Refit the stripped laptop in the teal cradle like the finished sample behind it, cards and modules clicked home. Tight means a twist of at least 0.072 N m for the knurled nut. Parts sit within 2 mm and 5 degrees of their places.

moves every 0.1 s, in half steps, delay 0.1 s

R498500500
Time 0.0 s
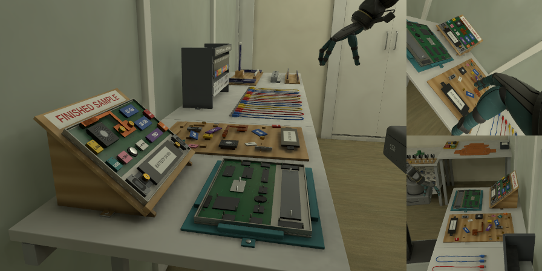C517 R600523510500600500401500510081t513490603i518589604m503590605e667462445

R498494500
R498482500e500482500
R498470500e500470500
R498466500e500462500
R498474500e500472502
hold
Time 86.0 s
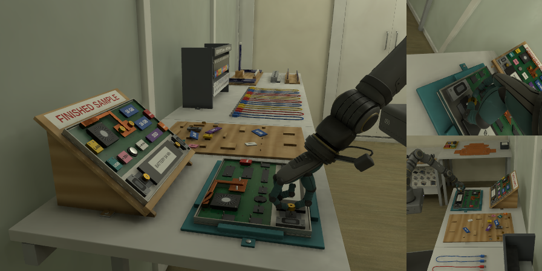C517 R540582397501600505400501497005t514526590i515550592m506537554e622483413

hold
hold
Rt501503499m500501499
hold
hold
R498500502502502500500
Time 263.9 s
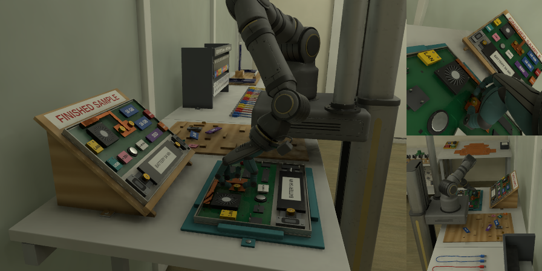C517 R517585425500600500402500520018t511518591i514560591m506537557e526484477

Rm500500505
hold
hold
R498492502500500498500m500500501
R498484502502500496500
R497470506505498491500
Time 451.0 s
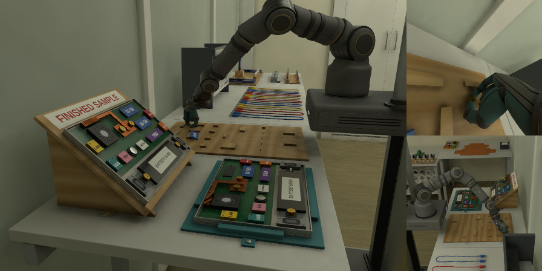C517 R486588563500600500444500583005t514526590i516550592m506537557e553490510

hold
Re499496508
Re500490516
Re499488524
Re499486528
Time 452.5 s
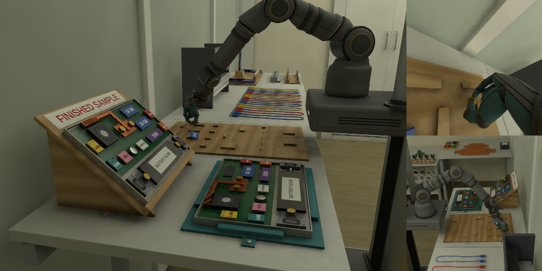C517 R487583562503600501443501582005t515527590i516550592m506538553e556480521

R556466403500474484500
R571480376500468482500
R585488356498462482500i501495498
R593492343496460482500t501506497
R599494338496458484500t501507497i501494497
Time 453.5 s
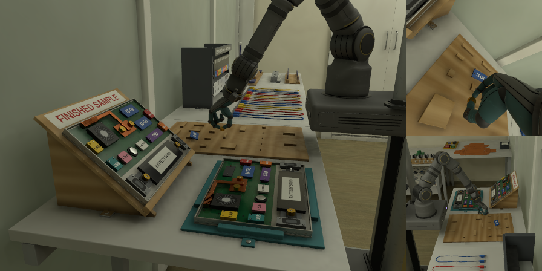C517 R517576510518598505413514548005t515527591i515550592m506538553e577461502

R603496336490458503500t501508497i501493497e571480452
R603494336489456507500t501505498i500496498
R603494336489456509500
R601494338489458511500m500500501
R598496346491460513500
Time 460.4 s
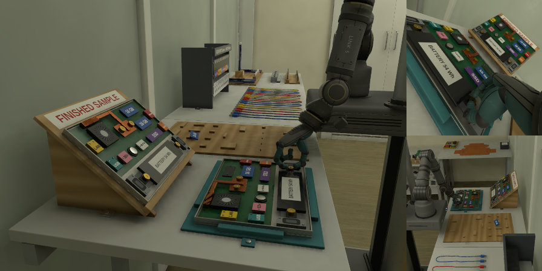C517 R553584450502599490400502498005t515527590i515550592m506538553e599465480

Rt500501500i500499500
Rt500499500i500501500
Rt500498500i499502500
Rt500497500i499503500
Rt500496500i500503500
Rt500498500i500504500m500499504
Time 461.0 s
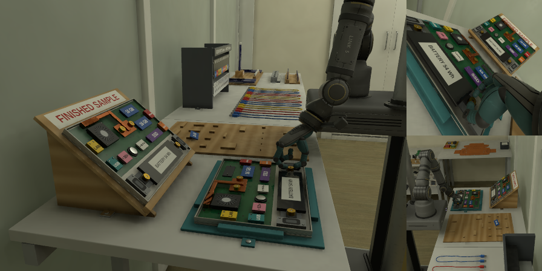C517 R553584450502599490400502498008t515524590i515552592m506538553e599465480

Rt499499500m500500505
R498500502500502500500m500500505
R498500502504510500500m500500505
R498500500506518501500
R500500500512530503500
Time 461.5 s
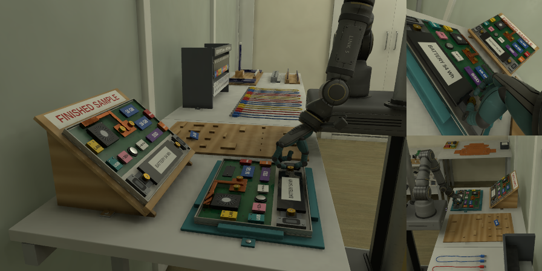C517 R553584450502600491400502501011t514523590i515555592m506537560e600465479

R500502500514536502500m500500501
R502502502514536500500
R502502504512528499500
hold
Rm500500501
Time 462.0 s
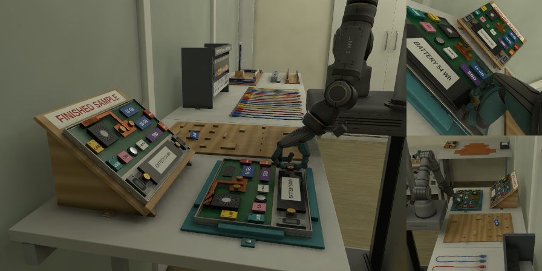C517 R553584450500600499402500521011t514523590i515555592m506537562e598467477

R500500502502504500500
hold
hold
hold
Rt500504500i500495499
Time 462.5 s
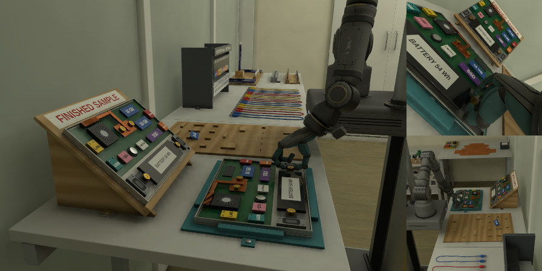C517 R553584450500600500403500523011t514523590i515555592m506537563e598468477

Rt500505500
Ri500495500
Rt500498500i500495500
R498498502t500498500i500499500
Rt501502499i501498498m500500499
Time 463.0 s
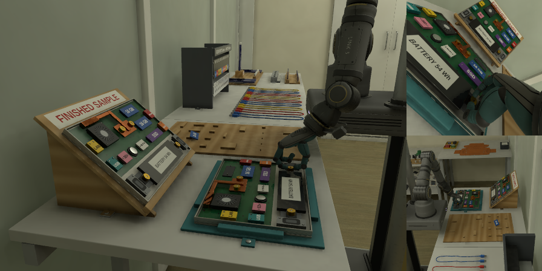C517 R553584450500600500403500523007t514524591i515550592m506537563e598468477

Rt501505498i501495497m500500497
Rt501506497i501494497
Rt500506498i501493497m500500497
Rm500500497
hold
Rm500500497
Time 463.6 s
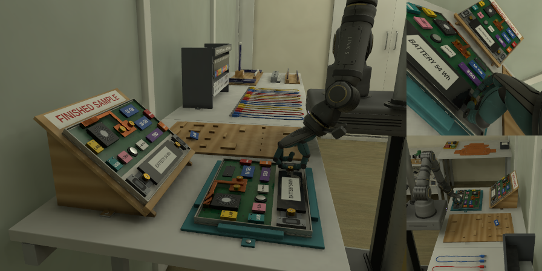C517 R553584450500600500403500523005t515526590i515550592m506537558e598468477

Rt500506497
hold
Rm500500498
hold
hold
Rm500501498
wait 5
Rt501505498i501495498m500500501
Rt500499500i500503500m500500502
Rt500497500i501505500
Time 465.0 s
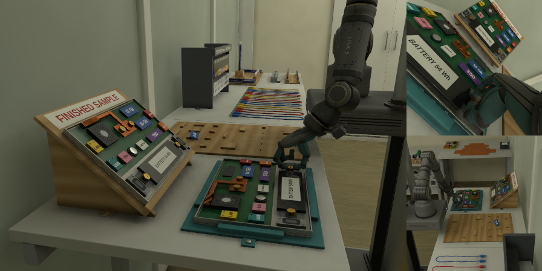C517 R553584450500600500403500523005t515526590i515550592m506538553e598468477

Rt496497500i503504500m500500502
Rt493499500i507501500m500500502
Rt491501500i509497500
Rt492503500i506496500m500500502
Rt497504499i501495499
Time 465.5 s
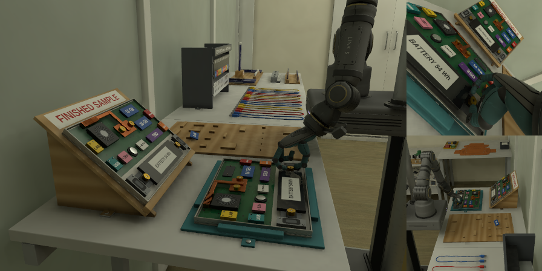C517 R553584450500600500403500523007t506525590i524552592m506538556e598468477

Rt503508499i497492498
Rt507510498i495490497
Rt507507498
Rt507506498i496495497
Rt507506497m500500501
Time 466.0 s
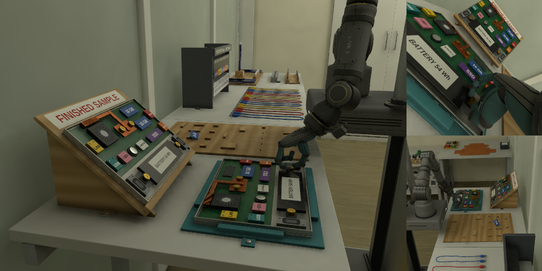C517 R553584450500600500403500523001t508529590i522546592m506538557e598467477

Ri496495496
Rt507507497
Ri497494496
Rt507508496i497494496
hold
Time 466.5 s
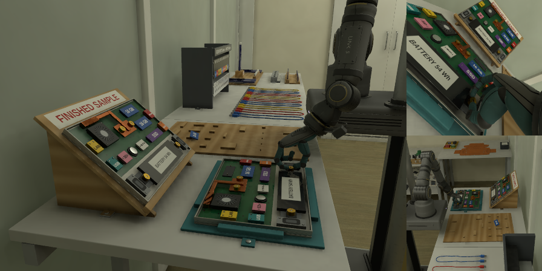C517 R553584450500600500403500523004t512527591i518549592m506538558e598467477

Rt505508496
Rt502499500i498501500
Rt502498500i498504500
Rt501497500i498505500
Rt498497500i500504499
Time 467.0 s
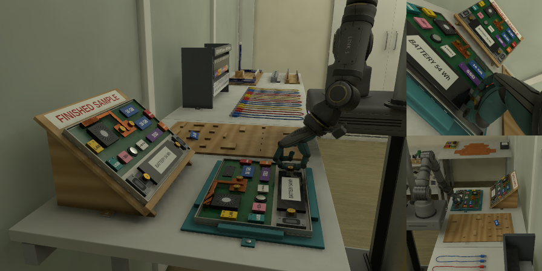C517 R553584450500600500403500523008t516525590i515553592m506538558e598468477

Rt494499500i505501499
Rt490501500i509498500
Rt490502500i509497500
Rt494503500i504495500
Rt501506499i499493498
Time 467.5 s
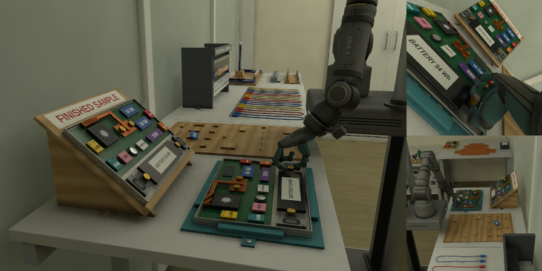C517 R553584450500600500403500523006t505526590i525551592m506538558e598468477

Rt505509498i495490497
Rt507510497i495491496
Rt507507498i496495498
Ri496495497
Rt507506497
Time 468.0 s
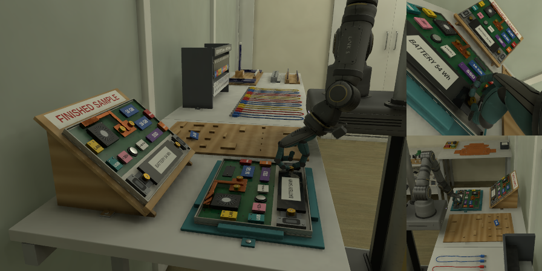C517 R553584450500600500403500523002t508528591i521547592m506538558e598467477

Rt507507496i497494496
Rt507508496
Rt507508496i497494496
hold
Rt505508496
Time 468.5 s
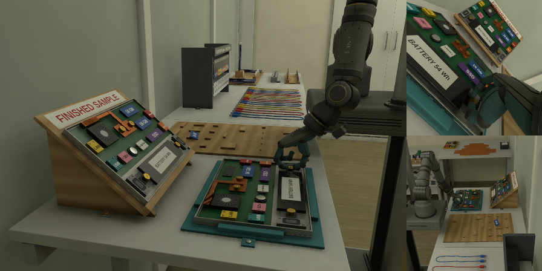C517 R553584450500600500403500523004t513527591i516550592m506538558e598467477

hold
Rt502499499i499502500
Rt502497499i499505500
hold
Rt496498500i503503500
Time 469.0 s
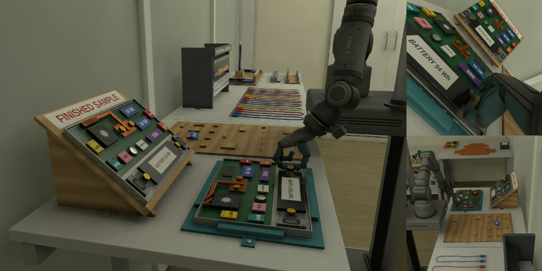C517 R553584450500600500403500523009t516525590i515554592m506538558e598468477

Rt492500500i508500499
Rt489501500i510497499
Rt492502500i506496500
Rt498505500i501494500
Rt504508499i496491498
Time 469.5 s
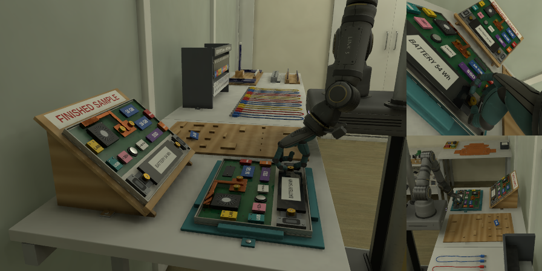C517 R553584450500600500403500523005t505526590i524550592m506538558e598468477

Rt507510497i495490496
Rt507507498
hold
Rt507506497i496495496
Rt507507496i495495496
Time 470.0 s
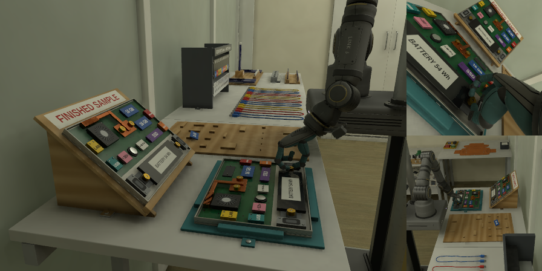C517 R553584450500600500403500523001t508528591i522547592m506538558e598467477

Rt508507496
hold
Rt507508496i498493496
hold
hold
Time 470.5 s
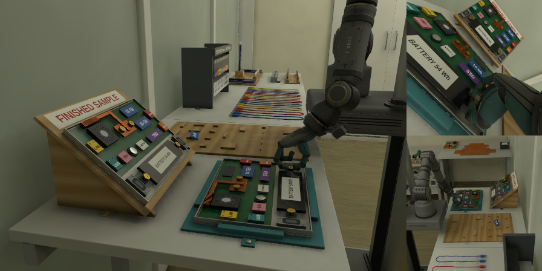C517 R553584450500600500403500523005t513527591i517550592m506538558e598467477

Rt503499500i498501500
Rt503498499i498504499
Rt502497499i499505499
Rt498498500i502503500
Rt493499500i506501500
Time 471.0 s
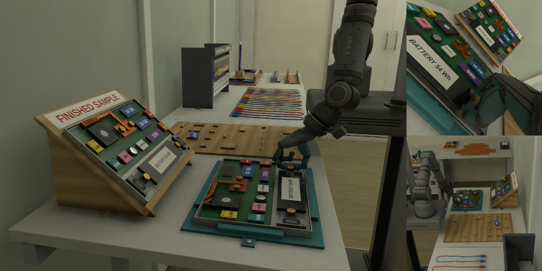C517 R553584450500600500403500523009t516524590i515554592m506538558e598468477

Rt490501500i509498500
Rt490502500i508497500
Rt495504500i503495500
Rt502507499i498492498
Rt506510498i495490497
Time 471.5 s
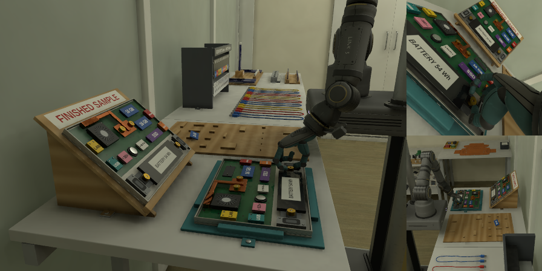C517 R553584450500600500403500523003t505528590i524549591m506538558e598468477

Rt507507498i495492497
Rt507506498
hold
Rt507507497i497494496
Rt507507496i497494496
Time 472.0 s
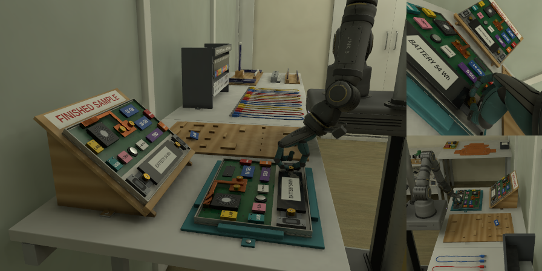C517 R553584450500600500403500523002t509528591i521548592m506538558e598467477

Rt507507496i496494496
Rt507508496
Rt507508496
hold
Rt502500499i499500499
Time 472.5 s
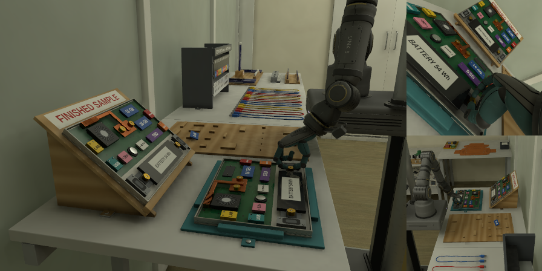C517 R553584450500600500403500523005t515526590i516550592m506538558e598467477

Rt501499499i499503499
Rt501497500i499505500
Rt499497500i500504500
Rt495498500i504502500
Rt491501500i509499500
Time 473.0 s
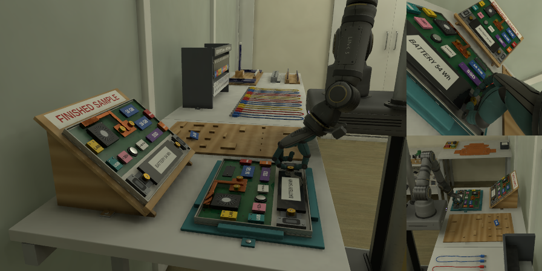C517 R553584450500600500403500523010t514524590i516555592m506538558e598468477

Rt490502500i510496500
Rt494503500i506495499
Rt500506499i500493498
Rt504509498i495491497
Rt506510498i494491497
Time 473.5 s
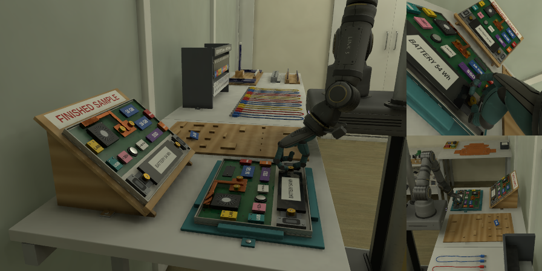C517 R553584450500600500403500523001t506529590i523546590m506538558e598468477

Rt506507499
Rt507506498i497495497
Rt507506497
Rt507506497i497494496
Rt507507497i496494496
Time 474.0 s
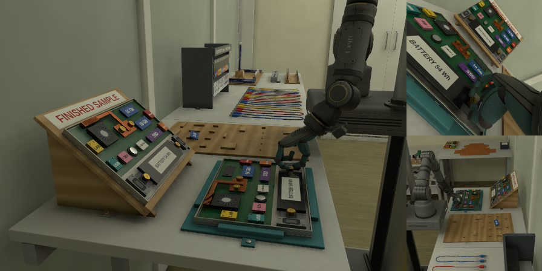C517 R553584450500600500403500523002t509528590i521547592m506538558e598467477

Rt507507496
Rt507508496i497493496
hold
Rt504509496
Rt501499500i499502500
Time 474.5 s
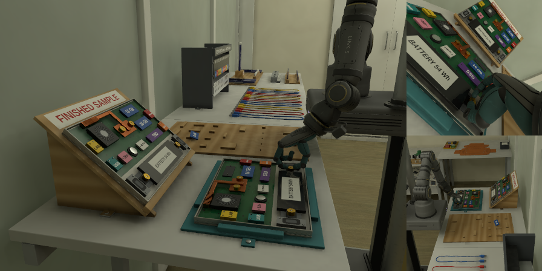C517 R553584450500600500403500523005t515527590i516549592m506538558e598467477

Rt501497500i499505500
hold
Rt497498500i503503500
Rt492500500i507500499
Rt489501500i509498499
